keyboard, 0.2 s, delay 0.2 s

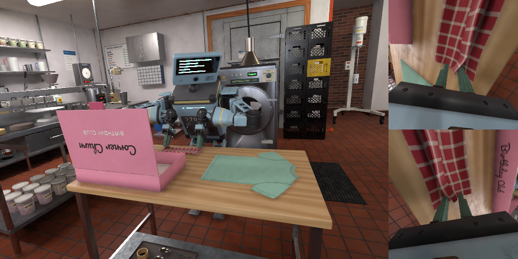R -211 409 1314, -21 82 -54, -27 -58 -77, 24. L -1 409 1239, -20 82 -54, 27 58 77, 23. Base. Camera 436, -2 24 97, 100 7 0

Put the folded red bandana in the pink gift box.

R> d1 w1 i3 l1 z7 L> w1 i3 l1 z7
